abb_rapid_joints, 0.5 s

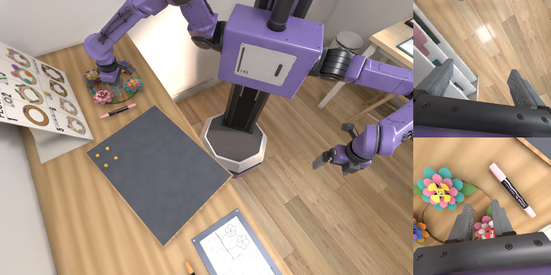R joints 149 2 -55 115 47 -57 17, 324 -535 65, 0 0 -100, 97 25 0, 33. L joints 140 79 48 124 64 112 -169, 402 328 89, 0 1 -100, -11 99 1, 94. Torso joints 623. Base. Camera 782 -47 739, -47 -10 -88, -30 95 6
T_ROB_R: MoveAbsJ [148.6,2.4,-54.7,115.1,47.5,-56.8,17.1], vmax, fine, tool0;
T_ROB_R: g_MoveTo 32.8;
T_ROB_L: MoveAbsJ [140.0,79.3,47.9,124.1,64.1,112.1,-168.8], vmax, fine, tool0;
T_ROB_L: g_MoveTo 94.0;
Set_torso [623.5];
Set_base [0.0,0.0,0.0];

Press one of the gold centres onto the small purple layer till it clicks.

T_ROB_R: MoveAbsJ [139.3,-1.1,-42.3,97.9,51.0,-64.6,31.3], vmax, fine, tool0;
T_ROB_R: g_MoveTo 29.9;
T_ROB_L: MoveAbsJ [140.0,79.3,47.9,124.0,64.2,112.1,-168.8], vmax, fine, tool0;
Set_base [0.1,0.0,0.0];
